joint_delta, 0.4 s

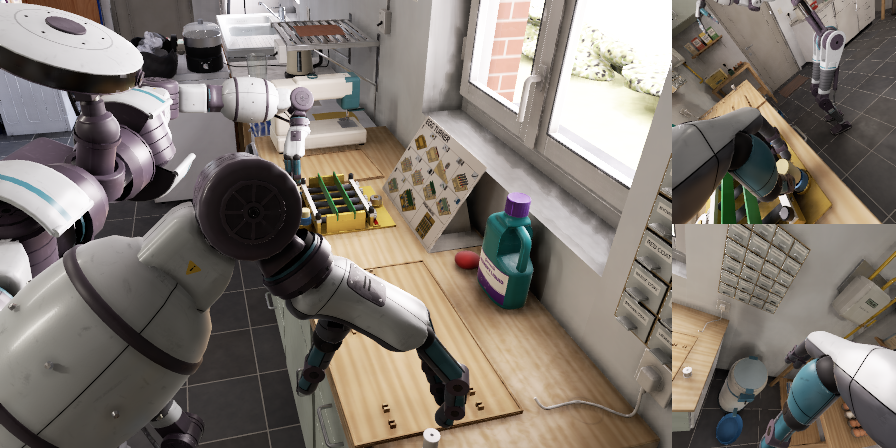R joints 99 72 -46 112 78 -94 34, 622 -423 478, 0 0 -100, 100 0 0, 119, tips 21 -14 152, 30 130 154, 6 130 155. L joints 123 117 -112 88 119 -93 -108, 240 766 100, 0 -1 -100, -19 98 -1, 23, tips 21 -33 153, 30 -76 155, 6 -77 154. Torso joints 518. Base. Camera 644 -823 922, -14 84 -52, 99 17 1

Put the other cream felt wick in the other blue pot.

Rt500500500i500500500m500500500 L503499495498503507494485t501493499i499505498m501503499 B500500500
